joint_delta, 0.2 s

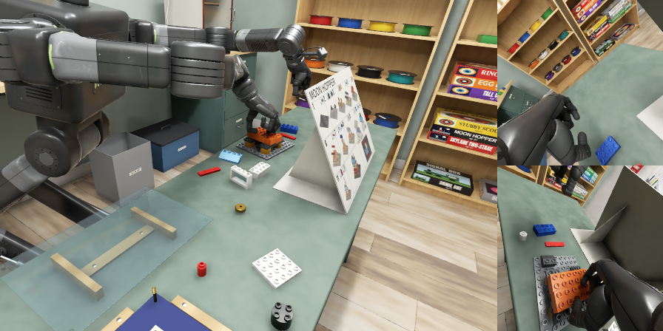R joints 100 6 -100 91 53 -74 87, 538 97 813, -1 0 -100, 99 13 -1, 16, tips 17 25 107, 17 67 108, 6 45 65, -10 42 57, -22 41 52. L joints 96 32 -79 70 47 -99 89, 673 299 893, 0 0 -100, -55 -84 0, 14, tips 17 -27 106, 17 -67 108, 6 -43 75, -10 -40 66, -22 -39 59. Torso joints 189. Base. Camera 492 -760 1173, 1 87 -49, 100 3 8

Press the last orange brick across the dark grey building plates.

R495499497499495503502485t500503498i501494498m500500500r500500500l500500500 L500500500499500500500501t500500500i500500500m500500499r500500500l500500500 B500500500
